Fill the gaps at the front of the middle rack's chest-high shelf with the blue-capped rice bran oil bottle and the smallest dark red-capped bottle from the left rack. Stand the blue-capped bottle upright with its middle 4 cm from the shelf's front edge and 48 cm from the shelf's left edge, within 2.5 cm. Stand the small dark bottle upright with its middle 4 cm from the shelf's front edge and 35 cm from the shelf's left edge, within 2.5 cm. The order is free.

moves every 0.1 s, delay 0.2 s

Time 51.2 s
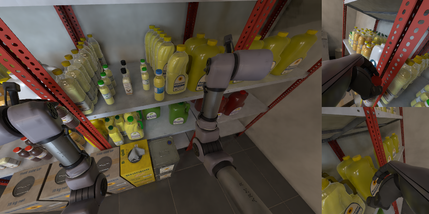C547 R555559363460561568586500550046t515516624i523577626m505577626r489540566l473538560e545607293 L394572320507562578600500491026t515474624i522434625m505432625r488457556l472460550e436618259

B500490500
B500490500
B500490500
B500490500
B500490500
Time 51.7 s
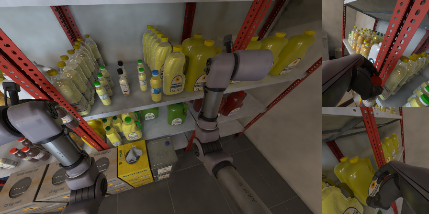C547 R555559363460561568586500550046t515516624i523577626m505577626r489540566l473538560e545607293 L394572320507562579600500491026t515474624i522434625m505432625r488457556l472460550e437618259

B500490500
Lt503489498 B500491500
B500492500
B500494500
B500496500
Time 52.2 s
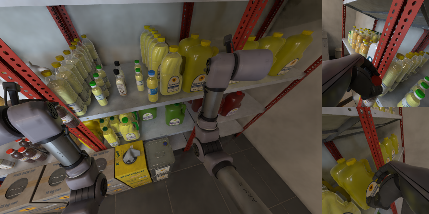C547 R555559363460561568586500550046t515516624i523577626m505577626r489540566l473538560e545607293 L394572320507562578600500491026t515474624i522434625m505432625r488457556l472460550e437618259

B500497500
hold
Lt500489497
B500498500
B500496500
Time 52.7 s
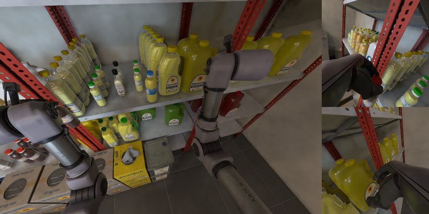C547 R555559363460561568586500550046t515516624i523577626m505577626r489540566l473538560e545607293 L394572320507562578600500491026t516474625i522434625m505432625r488457556l472460550e437618259

B500494500
B500493500
B500492500
B500491500
B500490500
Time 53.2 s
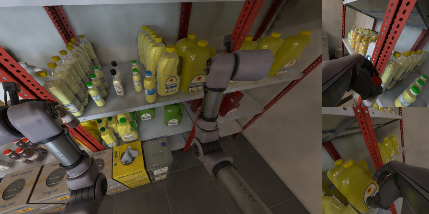C547 R555559363460561568586500550046t515516624i523577626m505577626r489540566l473538560e545607293 L394572320507562578600500491026t515474624i522434625m505432625r488457556l472460550e437618259

B500490500
B500490500
B501489500
B501490500
B500490499
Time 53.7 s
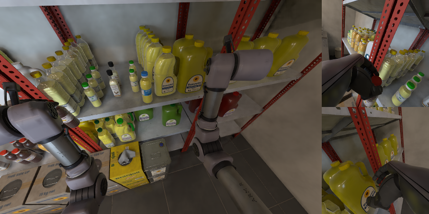C547 R555559363460561568586500550046t515516624i523577626m505577626r489540566l473538560e544607293 L394572320507562578600500491026t515474624i522434625m505432625r488457556l472460550e436618259

B500492499
L500500499 B500493500
B500494501
B500495500
hold
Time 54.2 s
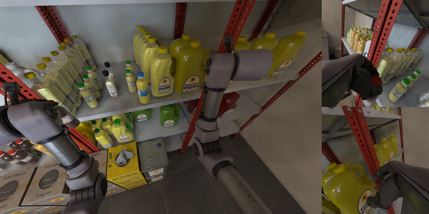C547 R555559363460561568586500550046t515516624i523577626m505577626r489540566l473538560e545607293 L394572320507562579600500491026t515474624i522434625m505432625r488457556l472460550e436618259

hold
B500499500
B500497500
B500496500
B500494500
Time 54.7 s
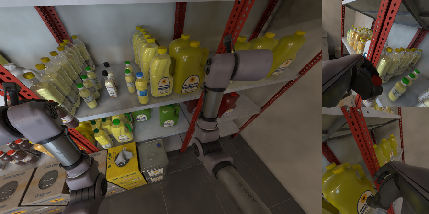C547 R555559363460561568586500550046t515516624i523577626m505577626r489540566l473538560e545607293 L394572320507562578600500491026t515474624i522434625m505432625r488457556l472460550e437618259

B500493500
B500491500
B500490500
B500490500
B500490500
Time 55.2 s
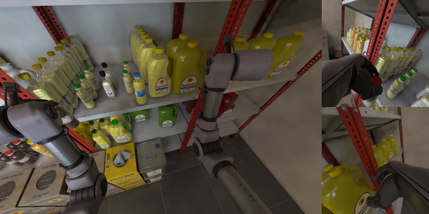C547 R555559363460561568586500550046t515516624i523577626m505577626r489540566l473538560e544607293 L394572320507562578600500491026t515474624i522434625m505432625r488457556l472460550e436618259

B500490500
B500490500
B500490500
B500491500
B500492500
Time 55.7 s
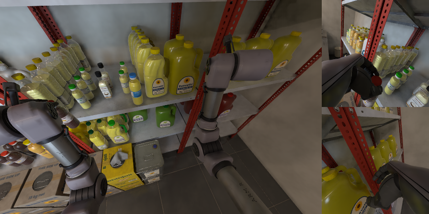C547 R555559363460561568586500550046t515516624i523577626m505577626r489540566l473538560e545607293 L394572320507562578600500491026t515474624i522434625m505432625r488457556l472460550e437618259

B500493500
B500494500
B500496500
hold
hold
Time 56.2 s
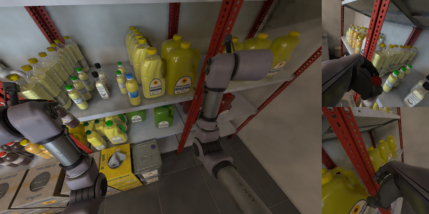C547 R555559363460561568586500550046t515516624i523577626m505577626r489540566l473538560e545607293 L394572320507562578600500491026t515474624i522434625m505432625r488457556l472460550e436618259

B500499500
B500497500
B501494500
B501493500
B500492500
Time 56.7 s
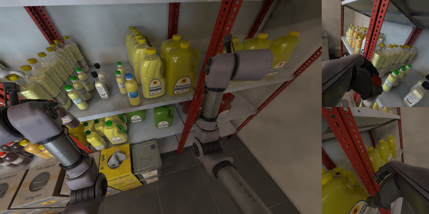C547 R555559363460561568586500550046t515516624i523577626m505577626r489540566l473538560e545607293 L394572320507562578600500491026t515474624i522434625m505432625r488457556l472460550e436618259

B500491500
B500490500
B500489500
B500489500
B500490500
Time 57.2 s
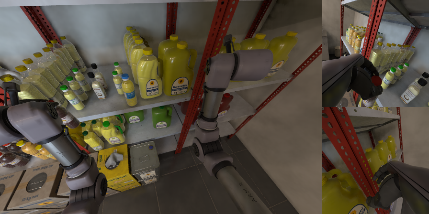C547 R555559363460561568586500550046t515516624i523577626m505577626r489540566l473538560e544607293 L394572320507562578600500491026t515474624i522434625m505432625r488457556l472460550e436618259

B500491500
B500492500
B500493500
B500494500
B500496500
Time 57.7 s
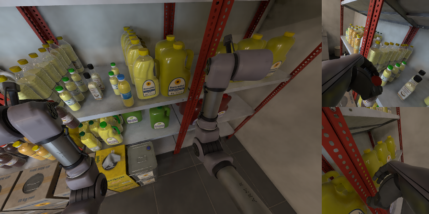C547 R555559363460561568586500550046t515516624i523577626m505577626r489540566l473538560e545607293 L394572320507562578600500491026t515474624i522434625m505432625r488457556l472460550e437618259

B500497500
hold
hold
hold
hold
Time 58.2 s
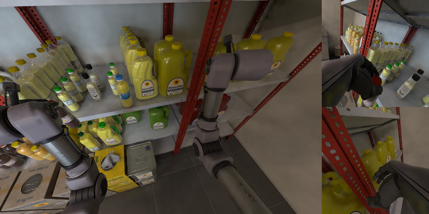C547 R555559363460561568586500550046t515516624i523577626m505577626r489540566l473538560e545607293 L394572320507562578600500491026t515474624i522434625m505432625r488457556l472460550e437618259

hold
hold
hold
hold
hold
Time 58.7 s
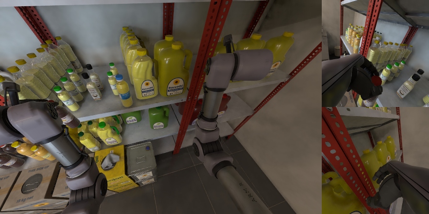C547 R555559363460561568586500550046t515516624i523577626m505577626r489540566l473538560e545607293 L394572320507562578600500491026t515474624i522434625m505432625r488457556l472460550e437618259

hold
hold
hold
L507500510500503500500
L515501521500506500500
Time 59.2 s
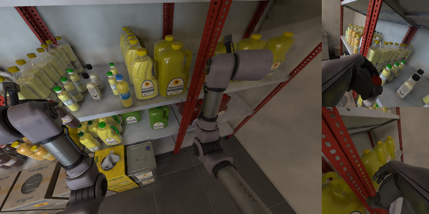C547 R555559363460561568586500550046t515516624i523577626m505577626r489540566l473538560e545607293 L394572320507562578600500491026t515474624i522434625m505432625r488457556l472460550e437618259

L522502531500509500500
L525503536500511500500
L527503539500512500500
L528502540501512500500
L528504542501513500500t503489498
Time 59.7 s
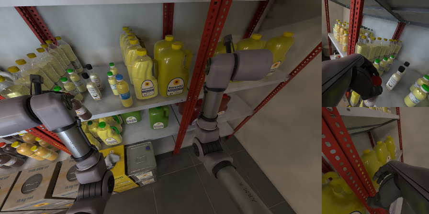C547 R555559363460561568586500550046t515516624i523577626m505577626r489540566l473538560e545607293 L403573331516562577598500479026t515474624i522434625m505432625r488457556l472460550e443616262

L524506540500512500500
L514510534500508500500
L505515528
L499517517
L498515509t500489498i500506499
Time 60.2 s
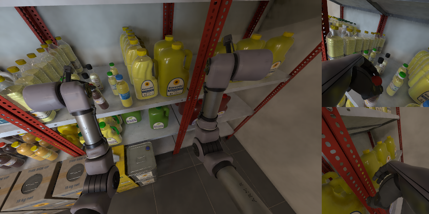C547 R555559363460561568586500550046t515516624i523577626m505577626r489540566l473538560e545607293 L416576352531562572592500460026t516474624i522434625m505433625r488457556l472460550e449612265

L498512503
L499509501
hold
L500503500
L500503499
